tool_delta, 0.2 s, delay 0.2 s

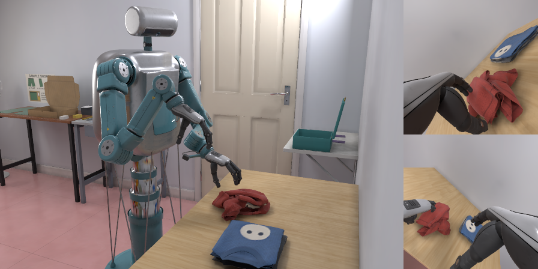R -29 309 1154, 0 100 0, 91 0 -42, 96, tips 15 -12 123, 21 106 124, 4 106 125. L 98 504 1270, 29 94 -18, -79 34 51, 70, tips 15 -4 124, 21 -89 125, 4 -89 125. Base. Camera 580, 0 24 97, 100 0 0

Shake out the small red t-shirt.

R500500500 L498506522500500500498t500499500i500501500m500501500
